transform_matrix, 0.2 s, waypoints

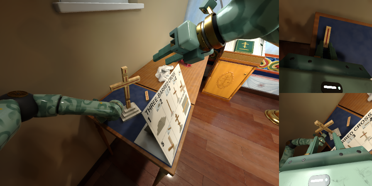R 495 -61 390, 51 58 -63, 44 -81 -39, 46. L 541 246 16, 39 56 -73, 83 -56 1, 15. Base. Camera 174 3 524, 75 3 -66, 4 -100 0
right matrix: 0.739 0.439 0.511 0.495 0.081 -0.811 0.579 -0.061 0.669 -0.386 -0.635 0.390; gripper: 0.046
left matrix: 0.404 0.826 0.393 0.541 0.608 -0.564 0.559 0.246 0.683 0.013 -0.730 0.016; gripper: 0.015
base: 0.000 0.000 0.000

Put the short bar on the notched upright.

right matrix: 0.739 0.439 0.511 0.495 0.082 -0.811 0.579 -0.061 0.669 -0.386 -0.635 0.390
left matrix: 0.410 0.818 0.403 0.541 0.597 -0.575 0.560 0.246 0.690 0.010 -0.724 0.032; gripper: 0.001
